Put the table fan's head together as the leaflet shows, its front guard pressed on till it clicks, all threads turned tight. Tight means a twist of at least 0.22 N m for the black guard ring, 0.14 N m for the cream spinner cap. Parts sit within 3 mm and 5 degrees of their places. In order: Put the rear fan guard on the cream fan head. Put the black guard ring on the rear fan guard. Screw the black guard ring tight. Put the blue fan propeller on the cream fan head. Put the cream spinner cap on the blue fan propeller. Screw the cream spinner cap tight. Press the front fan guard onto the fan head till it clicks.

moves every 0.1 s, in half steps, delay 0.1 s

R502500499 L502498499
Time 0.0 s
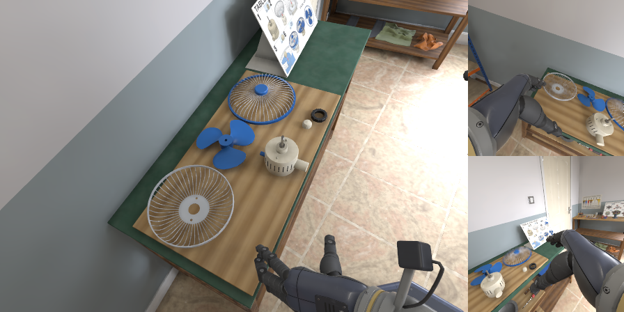C557 R614609346427560533513464592096t515488623i521606624m504606625r487607622l472604602e691603241 L519619281490567574599498515096t515512623i521394624m504394625r487393622l472396602e601626201

hold
Re511500507
hold
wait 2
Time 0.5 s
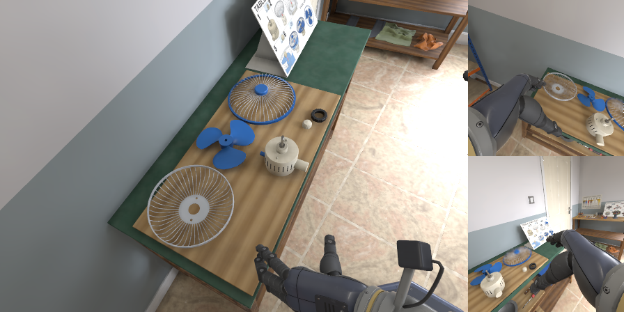C557 R614609346427560533513464592096t515488623i521606624m504606625r487607622l472604602e693603242 L519619281490567574599498515096t515512623i521394624m504394625r487393622l472396602e601626201

R501498497 L501500497
B503498501
B509494502
B518488504
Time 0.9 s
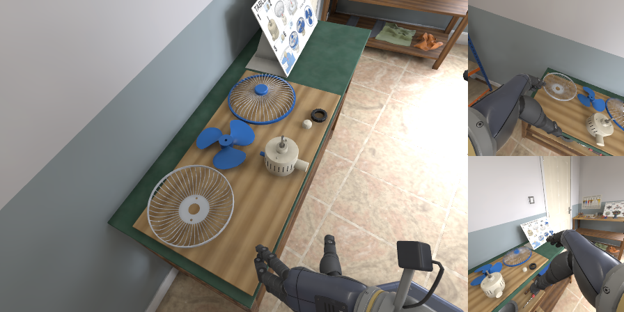C557 R613608346427560533512464592096t515488623i521606624m504606625r487607622l472604602e692603244 L518619281490567574599498515096t515512623i521394624m504394625r487393622l472396602e600626203

B527482506
B535477508
B542472509
B547468511
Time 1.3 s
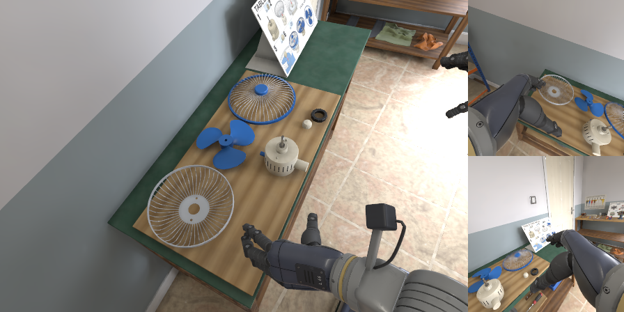C557 R604609363426560532510464593096t515488623i521606624m504606625r487607622l472604602e685603261 L511619295488567573598498517096t515512623i521394624m504394625r487393622l472396602e594626219

B551466512
B553465512
B554464512
B554465512
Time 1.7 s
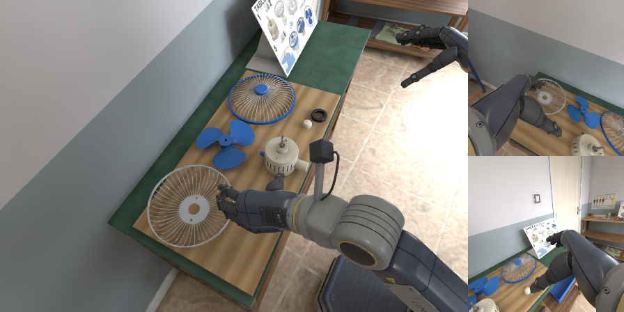C557 R589609388425560529507464593096t515488623i521606624m504606625r487607622l472604602e674603289 L498619317486567573598498521096t515512623i521394624m504394625r487393622l472396602e585626243

B552466512
B548468511
B542472510
B536476508
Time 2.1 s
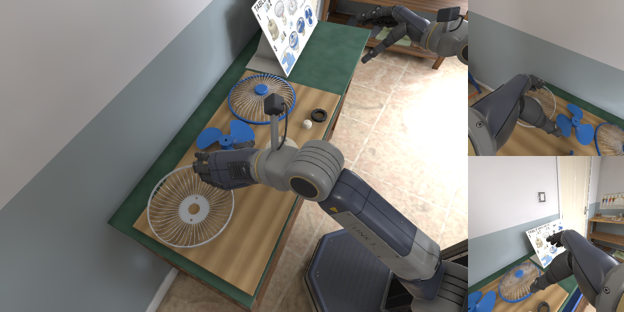C557 R574609410424560526503464593096t515488623i521606624m504606625r487607622l472604602e663603314 L486619336483567572597498524096t515512623i521394624m504394625r487393622l472396602e575626264

B529481506
B521486505
B512492503
hold
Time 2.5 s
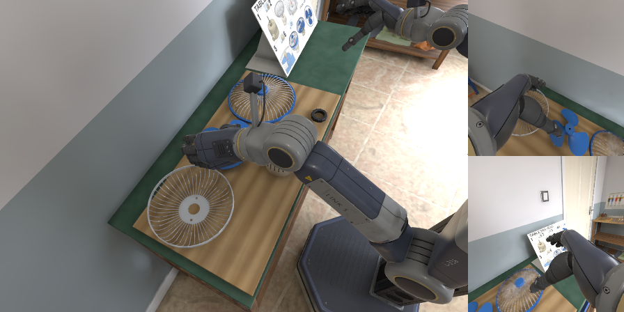C557 R567609420424560525502464593096t515488623i521606624m504606625r487607622l472604602e657603325 L480619345482567572597498526096t515512623i521394624m504394625r487393622l472396602e571626274

hold
hold
hold
hold
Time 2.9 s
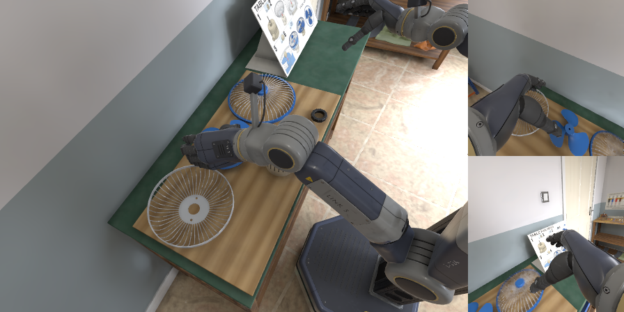C557 R568609419424560525502464593096t515488623i521606624m504606625r487607622l472604602e657603325 L481619343482567572597498526096t515512623i521394624m504394625r487393622l472396602e570626274

hold
hold
hold
hold
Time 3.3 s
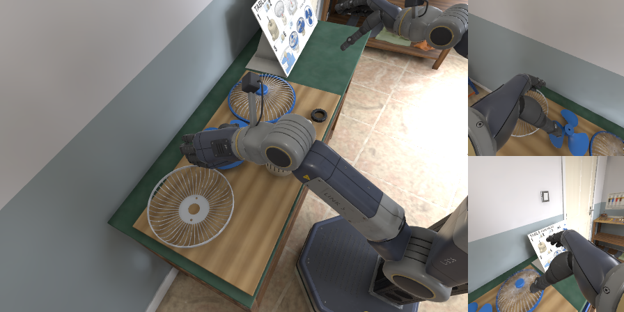C557 R567609420424560525502464593096t515488623i521606624m504606625r487607622l472604602e657603325 L480619344482567572597498526096t515512623i521394624m504394625r487393622l472396602e570626274

R503502497 L503502497
R502512499e500514500 L502512499e500514500
R500528500e500532500 L500528500e498532501
R500542500e500542500 L500542500e500540500
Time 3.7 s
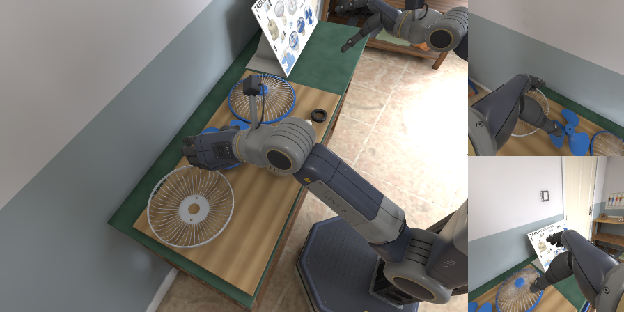C557 R567612419424560525502464593096t515488623i521606624m504606625r487607622l472604602e657606325 L480623344482567572597498526096t515512623i521394624m504394625r487393622l472396602e570629274

R502550499e499540498 L502550499e505542496
R504548499e501540497 L504548499e505542496
R504542499e500542500 L501542497e502542499
R502540499e500542500 L502538499e500542500
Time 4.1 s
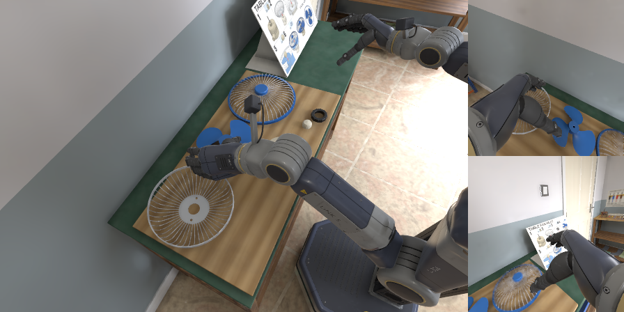C557 R567623419424560525502464593096t515488623i521606624m504606625r487607622l472604602e657616324 L480634344482567572597498526096t515512623i521394624m504394625r487393622l472396602e571638274

R502532499e499542503 L502532499e497540503
R502518499e499534503 L502516499e493532505
Re499516503
hold
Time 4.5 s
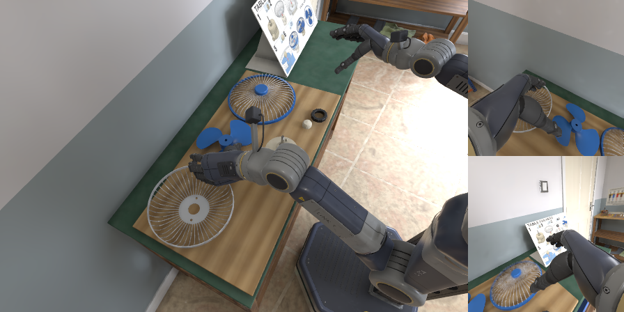C557 R567628419424560525502464593096t515488623i521606624m504606625r487607622l472604602e657623325 L480638344482567572597498526096t515512623i521394624m504394625r487393622l472396602e570645274

hold
hold
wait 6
Lm500501500
Li498500500m500515500r500508501l500501501
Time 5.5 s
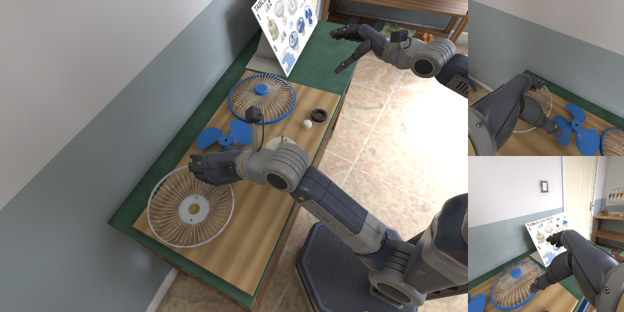C557 R567628419424560525502464593096t515488623i521606624m504606625r487607622l472604602e657622325 L480638344482567572597498526096t515512623i521394624m504394625r487393622l472396602e570645274

Li496500500m500547485r500538496l502520507
Li495500500m501555465r502563471l505552498
Lm502543453r502555450l507563472
Li498500500m502519463r502528451l505543452
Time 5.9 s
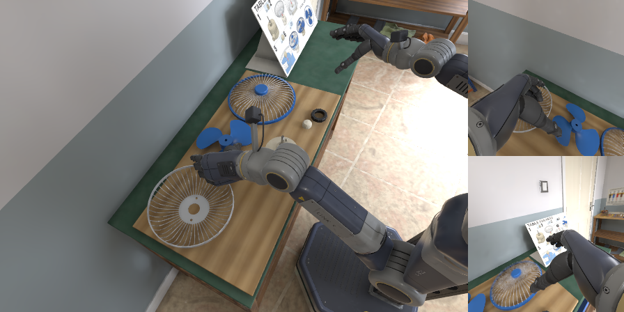C557 R567628419424560525502464593096t515488623i521606624m504606625r487607622l472604602e657622325 L480638344482567572597498526074t515512623i516395624m505451593r489455596l476446601e570645274

Lr501506472l503516462
Ll500499482
Lr500499497l500499495
Rm500499500 Lr500500498l500499497
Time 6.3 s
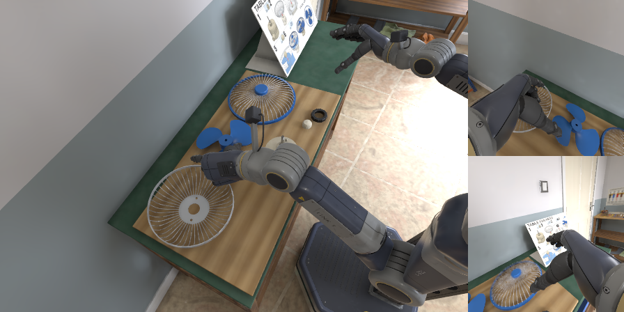C557 R567628419424560525502464593096t515488623i521606624m504606625r487607622l472604602e657622325 L480638344482567572597498526072t515512623i516395624m506457575r490460567l478461561e570645274

Ri498500500m500485500r500492501l500499501
Ri496500500m500453485r500462496l502480507 Lr500500499
Ri495500500m501444465r502437471l505448498
Rm502457453r502445450l507437472
Ri498500500m502481463r502472451l505457452
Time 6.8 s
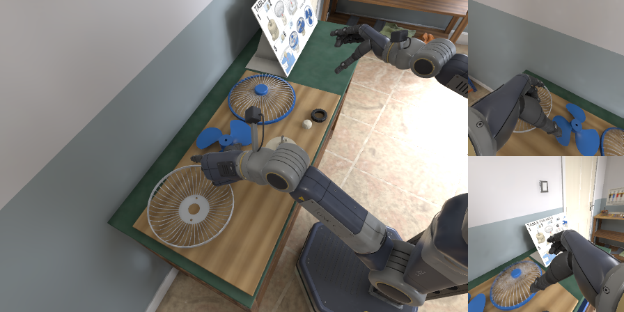C557 R567628419424560525502464593077t515488623i517605624m505554602r488554607l475567608e657622325 L480638344482567572597498526072t515512623i516395624m506457575r490460566l478461560e570645274

Rr501495472l503484462
Rl500501482
Rr500501497l500501495
Rr500500498l500501497e507500508
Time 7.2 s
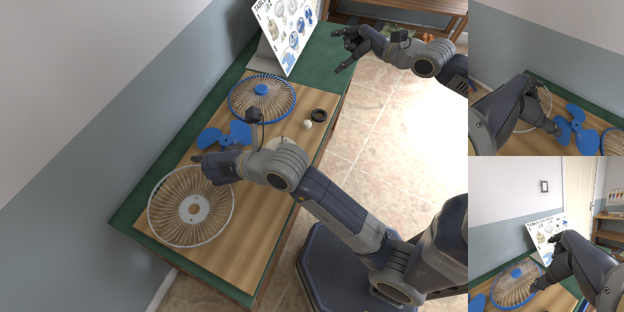C557 R567628419424560525502464593072t515488623i516605624m506543575r490540568l479539562e657622325 L480638344482567572597498526072t515512623i516395624m506457575r490460566l478461560e570645274

Re520500518
Re529498528
Re531498531
Re529498532 L502500499
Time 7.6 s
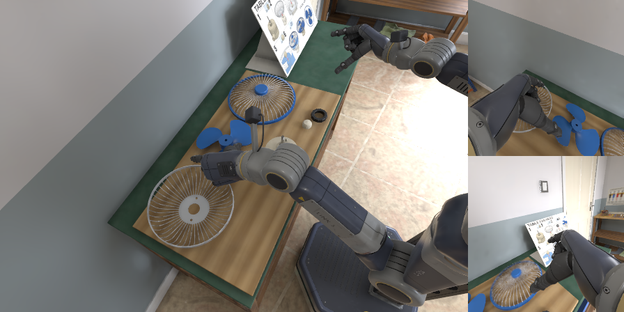C557 R567628419424560525502464593072t515488623i516605624m506543575r490540566l478539560e663622330 L480638344482567572597498526072t515512623i516395624m506457575r490460566l478461560e570645274

Re529498534
Re531496538
Re530496540
Re531494544
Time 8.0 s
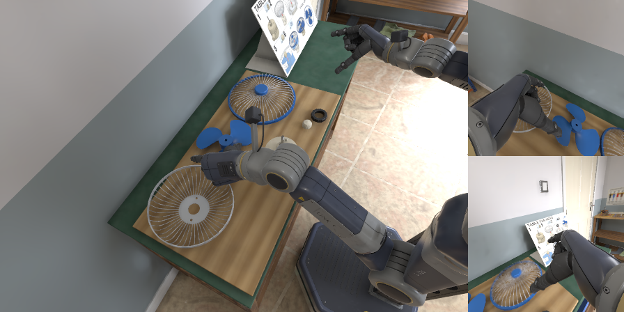C557 R567628419424560525502464593072t515488623i516605624m506543575r490540566l478539560e669621338 L480638344482567572597498526072t515512623i516395624m506457575r490460566l478461560e570645274

R497500497t500505501i499496501e525496544 L501498497t500495501i499504501
R484502487498500501500t500512501i499489501e504508528 L497500491500496500500t500488501i499511501
R469504473494500500500i500489501e482524520 L493502481502492499500i500511501
R450504456486494497500t500513500i500487500e471538532 L488502473504492499500t500487500i500513500
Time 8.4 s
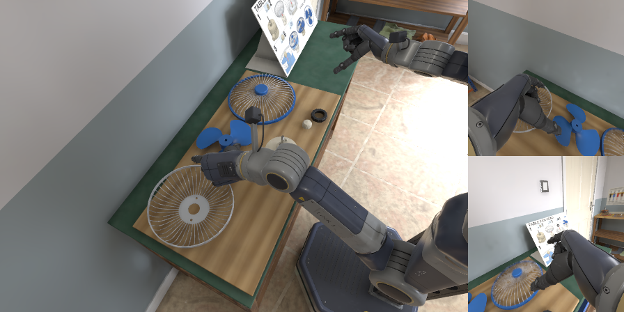C557 R565628418424560524502465594060t515496624i515597625m506543575r490540566l478539560e671623346 L479638343481567572596498528060t515504624i515403625m506457575r490460566l478461560e571645274

R440502445479486495500t500513500i500487500 L484504468502490499500t500487500i500513500
R444500446476482492500t500514500i500487500 L481506460502486499500t500486500i500513500
R450498450475478490500t500514500i500487500 L478506453504484499500t500486500i500513500
R454496449474476488500t500512500i500488500 L477504449504484499500t500488500i500512500
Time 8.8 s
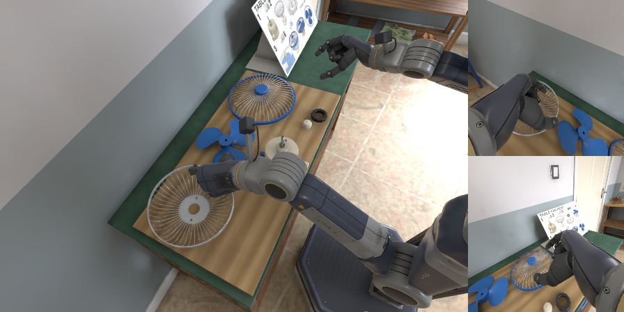C557 R552629406425566506491481598037t515511624i515582625m506543575r490540566l478539560e660633356 L475639335475566571593496536036t515489624i515418625m506457575r490460566l478461560e572645273

R453496447474476488500t500510500i500488500 L477504449504484499500t500490500i500512500
R450496446474476488500t500508500i500490500 L476506447504482499500t500492500i500510500
R443498444474478488500t500507500i500495500 L474506448503482497500t500493500i500505500
R435502439475484490500t500502500i500497500 L474506448503482497500t500498500i500503500
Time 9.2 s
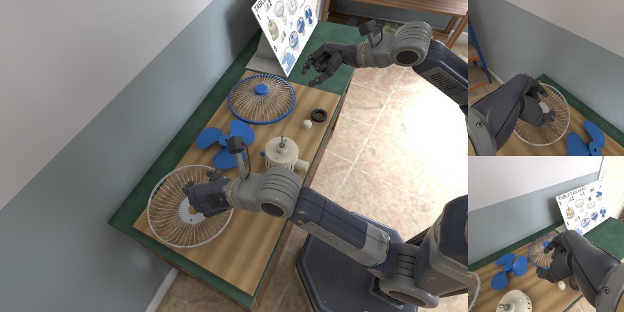C557 R541629394432571480473502596018t515523624i515568625m506543575r490540566l478539560e639643362 L469641323467564569588494548018t515477624i515432625m506457574r490460566l478461560e573645273

R428506437478488491500t500503500 L476506447506482498500t500497500
R424510438483494494500t500504499i500494499m500500499r500500499l501500499 L476506447504482499500t500496499i500506499m500500499l501500499
R421514441488502496500t501514497i502484496m500500497r500500497l501500497 L478504451504482499500t501486497i502516496m500500497r500500498l501500497
R420516444491510499500t500505499i500495499m500500499r500500499l500500499 L477506453504480499500t500496499i500504499m500499500r501500500l500500499
